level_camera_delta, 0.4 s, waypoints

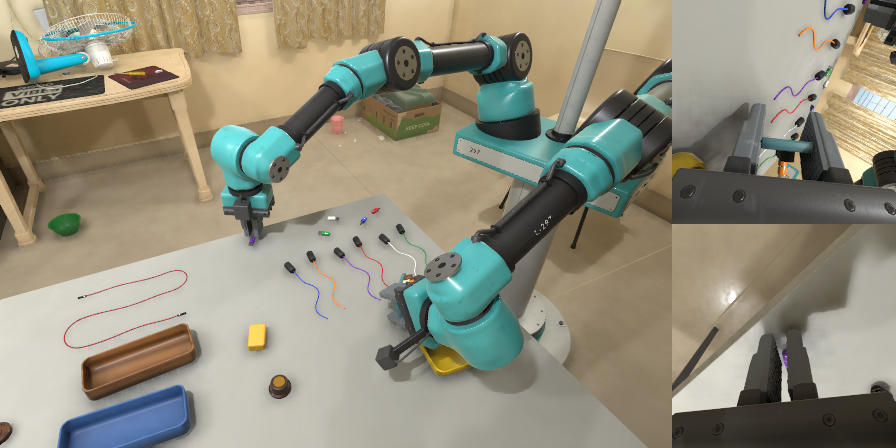R -186 546 711, 1 100 4, 99 0 -13, 10. L 96 533 479, -48 52 71, -32 -85 41, 33. Camera 573, -1 60 80, 100 1 0

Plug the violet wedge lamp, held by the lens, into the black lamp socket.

R500518501500500500505 L500500500500500500467
